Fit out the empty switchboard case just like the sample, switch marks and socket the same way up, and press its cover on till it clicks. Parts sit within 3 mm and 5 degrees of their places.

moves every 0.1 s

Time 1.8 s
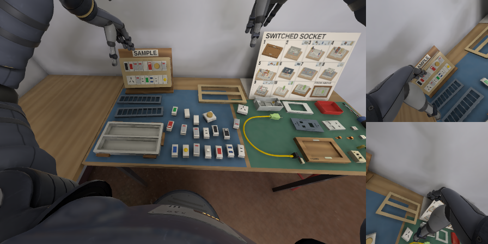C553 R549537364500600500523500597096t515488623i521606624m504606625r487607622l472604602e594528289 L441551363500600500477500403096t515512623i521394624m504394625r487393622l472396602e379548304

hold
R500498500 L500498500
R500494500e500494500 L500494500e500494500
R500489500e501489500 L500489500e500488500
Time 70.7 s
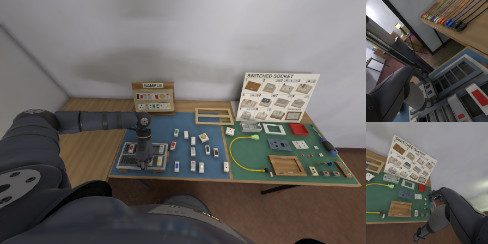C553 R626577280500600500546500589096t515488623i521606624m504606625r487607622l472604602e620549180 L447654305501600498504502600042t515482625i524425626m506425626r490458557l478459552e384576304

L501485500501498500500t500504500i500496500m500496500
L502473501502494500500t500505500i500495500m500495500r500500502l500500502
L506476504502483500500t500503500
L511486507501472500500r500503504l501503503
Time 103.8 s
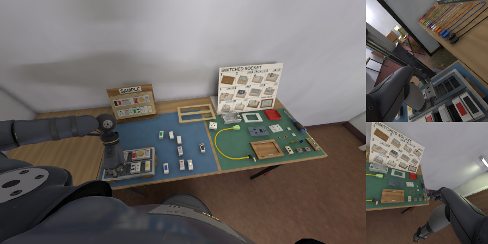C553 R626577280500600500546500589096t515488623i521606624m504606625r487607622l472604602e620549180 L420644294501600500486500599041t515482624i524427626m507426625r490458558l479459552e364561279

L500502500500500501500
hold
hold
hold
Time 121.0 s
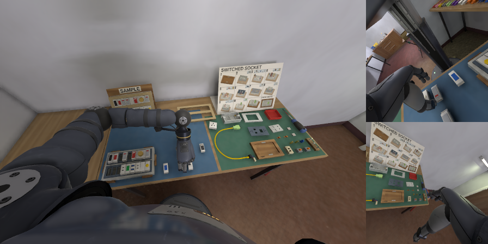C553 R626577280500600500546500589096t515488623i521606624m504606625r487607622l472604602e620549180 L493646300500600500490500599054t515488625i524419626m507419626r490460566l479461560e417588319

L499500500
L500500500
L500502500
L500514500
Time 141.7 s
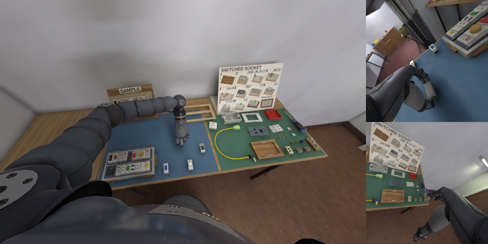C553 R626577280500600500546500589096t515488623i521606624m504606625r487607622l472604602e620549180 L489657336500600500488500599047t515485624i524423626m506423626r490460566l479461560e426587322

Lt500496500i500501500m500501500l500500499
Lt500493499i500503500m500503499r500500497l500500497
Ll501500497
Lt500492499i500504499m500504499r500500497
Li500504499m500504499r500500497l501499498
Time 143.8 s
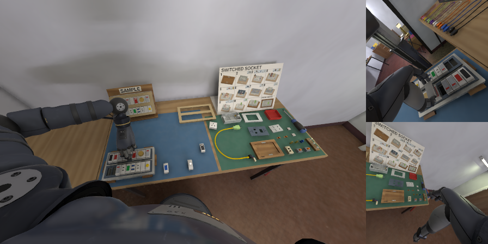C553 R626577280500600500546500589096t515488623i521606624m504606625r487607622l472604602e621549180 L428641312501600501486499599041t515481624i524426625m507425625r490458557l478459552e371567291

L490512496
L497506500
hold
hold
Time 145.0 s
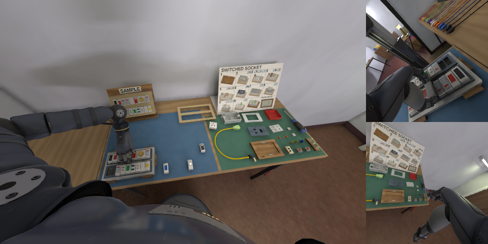C553 R626577280500600500546500589096t515488623i521606624m504606625r487607622l472604602e620549180 L424649311503600498486502599041t514481624i524426625m507425625r490458557l478459552e371569290

L500510500
L500507499
hold
hold
hold
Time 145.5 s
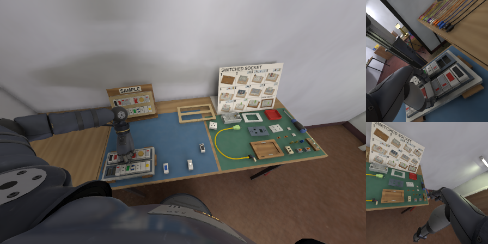C553 R626577280500600500546500589096t515488623i521606624m504606625r487607622l472604602e620549180 L424652311503600498486502599041t514481624i524426625m507425625r490458557l478459552e372570291

L500503500t500497500i500502500m500502500
L500507500t500499500i500500501m500500501
Lt500501500i500498500m500498500
L501499500t500503500i500497500m500497500
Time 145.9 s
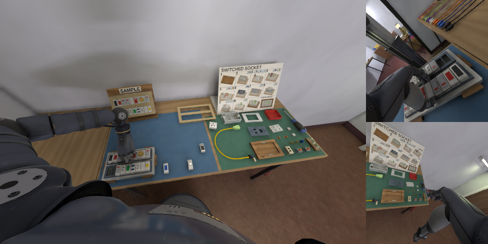C553 R626577280500600500546500589096t515488623i521606624m504606625r487607622l472604602e620549180 L424654311503600498486502599043t514482624i524425626m507425626r490458557l478459552e372571291

L502486501501500500500t500504500i500496500m500496500
L506475502502497500500t500505500i500495500m500496500r500500502l500500502
L521476509502485500500t500503500l500500503
L538484516501474501500r500501506l500501503
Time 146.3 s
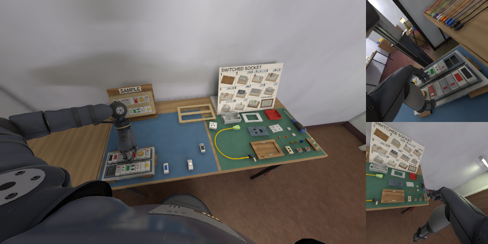C553 R626577280500600500546500589096t515488623i521606624m504606625r487607622l472604602e620549180 L431645314502600501472500596053t514487624i524419626m507420625r490458559l478459554e371568291

L547492521500468501500t501500500r500500504l500500503e511505515
L549497522499467500500r500500503l500500502e512507515
L548500522500466499500r500500502l500500502e513509514
L548501521500466499500r500500502e512509512
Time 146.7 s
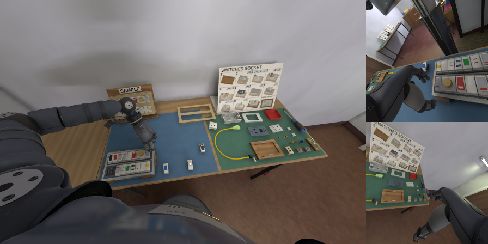C553 R626577280500600500546500589096t515488623i521606624m504606625r487607622l472604602e620549180 L451644322501600501430500572053t515487624i524419626m507420625r490459564l478460557e376572297

L548500521500466500500
L549500521501467500500r500501501l501500501
L549500522501467500500r500501501
L549500522501466499500l501501501
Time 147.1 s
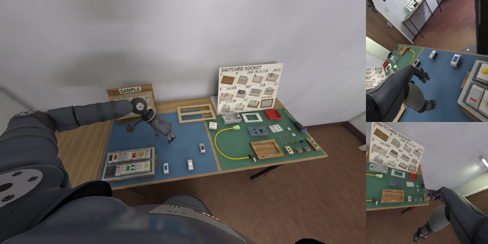C553 R626577280500600500546500589096t515488623i521606624m504606625r487607622l472604602e620549180 L472644331500600501405500531053t515487624i524419626m507420625r490460565l479460559e383576303

L549500522501466500500r500500501
L549500521501466500500
L549500521500466500500
L549500521500467499500l500500501
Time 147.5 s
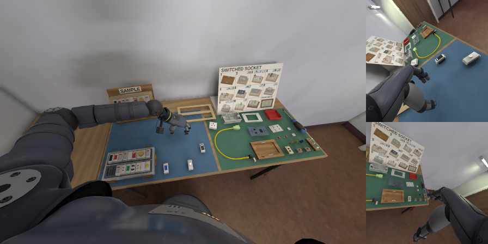C553 R626577280500600500546500589096t515488623i521606624m504606625r487607622l472604602e620549180 L490645339499600500401499488053t515487624i524419626m507420625r490460566l479461559e394581310

L549499522501467499500
L549500522502466500500
L549500522501466500500e552523513
L549500522501466500500e557521511
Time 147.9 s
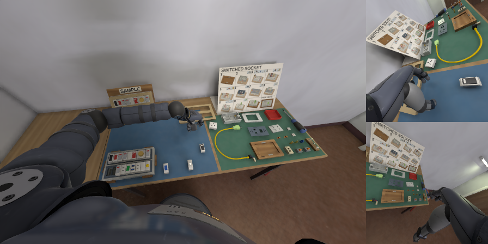C553 R626577280500600500546500589096t515488623i521606624m504606625r487607622l472604602e620549180 L513644349500600499422499438053t515487624i524419626m507420625r490460566l479461560e412590317

L549500522501466500500e563519508
L549501522501466500500e568515504
L546501521501467500500e569510501
L543501519501470501500e567504497
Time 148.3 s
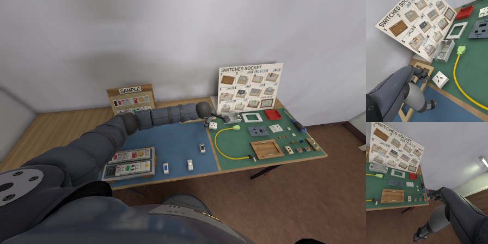C553 R626577280500600500546500589096t515488623i521606624m504606625r487607622l472604602e620549180 L531644357501600499455499411053t515487624i524419626m507420625r490460566l479461560e440595319

L534503515501476501500
L524505511501482501500
L511505506
L503501502501497500500
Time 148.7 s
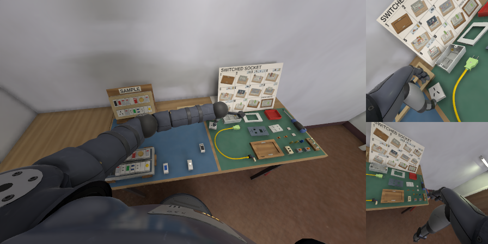C553 R626577280500600500546500589096t515488623i521606624m504606625r487607622l472604602e620549180 L542646362500600499479499402053t515487624i524419626m507420625r490460566l479461560e458595316

L499500501
hold
L500503500
L501514499
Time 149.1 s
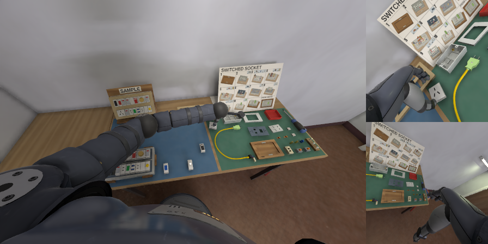C553 R626577280500600500546500589096t515488623i521606624m504606625r487607622l472604602e620549180 L542647362500600500480500402053t515487624i524419626m507420625r490460566l479461560e458596316

L500525499500501500500
L500527500
L499521501
L500512500
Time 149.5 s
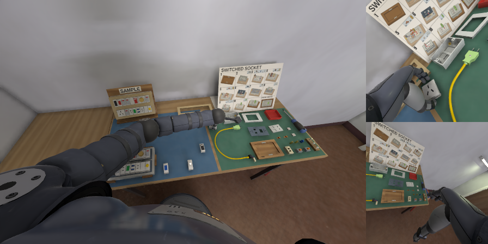C553 R626577280500600500546500589096t515488623i521606624m504606625r487607622l472604602e620549180 L542657362500600499479500402053t515487624i524419626m507420625r490460566l479461560e460599313

hold
L500500500501500500500
hold
hold
Lt500496500i500504500m500505500
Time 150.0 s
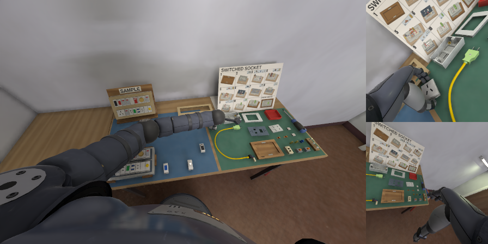C553 R626577280500600500546500589096t515488623i521606624m504606625r487607622l472604602e620549180 L542657362500600500479500402053t515487624i524419626m507420625r490460566l479461560e460600313

Lt500495500i500505500
Lt500495500i500506500m500505500
Lt500501500i500503500m499500500
Lt500496499i500502499m500502499r500500499l500500499
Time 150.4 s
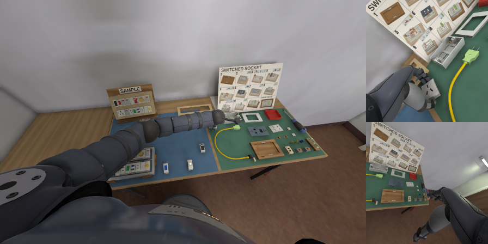C553 R626577280500600500546500589096t515488623i521606624m504606625r487607622l472604602e620549180 L542657362500600500479500402047t515485624i524423626m507423626r490460566l479461560e460600313

Lt500492499i499503499m500504499r500500497l500500497
Ll501500497
Lt501492500i500503500r500500497
Lr500500497l501499498
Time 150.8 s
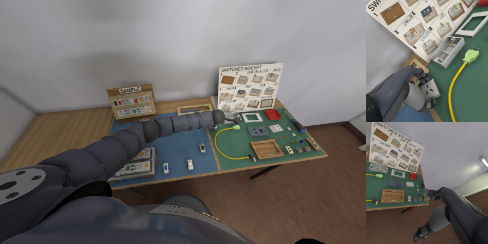C553 R626577280500600500546500589096t515488623i521606624m504606625r487607622l472604602e620549180 L542657362500600500479500402045t515483624i523424625m507424625r490460563l479461557e460600313

Li500504499m500504499l500500498
L500499500r500500497l500500498
L500488500t500493499i500504500m500504499r500500497l500500498
L497474499500501500500e492490509
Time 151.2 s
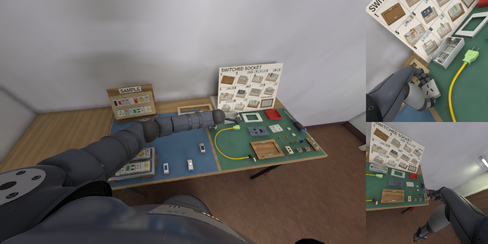C553 R626577280500600500546500589096t515488623i521606624m504606625r487607622l472604602e620549180 L542655362500600500479500402041t515482624i524426625m507426625r490460560l479460554e459599314

L486463496500506500500e474488514
L471462491500512500500t500493499i499504499m500505499r500499499l500499499e456490515
L456472486499519500500e439494510
L448486483499523500500e429494503
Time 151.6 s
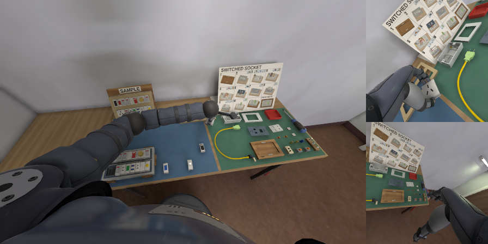C553 R626577280500600500546500589096t515488623i521606624m504606625r487607622l472604602e620549180 L531641359500600501464501407041t515482624i523426625m507426625r490459558l478459553e442595319

L447496483500524500500r499499499
L452499483500522500500
L463500486499517500500
L474500491499512500500
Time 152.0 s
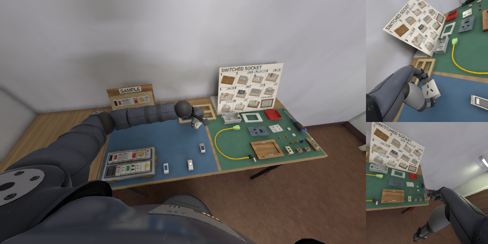C553 R626577280500600500546500589096t515488623i521606624m504606625r487607622l472604602e620549180 L513640352500600501439501421041t515482624i523427625m507426625r490458558l478459553e417592316

L486500496
hold
hold
hold
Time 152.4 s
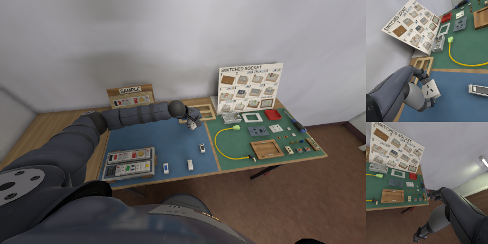C553 R626577280500600500546500589096t515488623i521606624m504606625r487607622l472604602e620549180 L508640351500600500433501425041t515482624i523427625m507426625r490458558l478459553e412591315

L500500500500501500500 B500500502
B498500510
B495500521
B493500533
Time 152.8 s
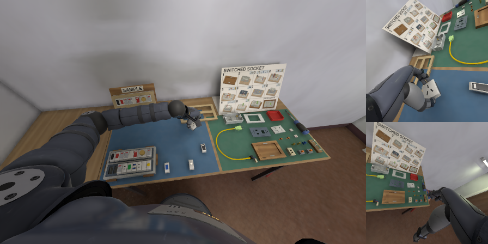C553 R626577279500600500546500589096t515488623i521606624m504606625r487607622l472604602e620549179 L508640351500600500433500426041t515482624i523427625m507426625r490458558l478459553e412591315

R498499500 L498499499500499500500 B491500543
B489499552
R499500501 L499500500 B487499560
L499500500 B486499567
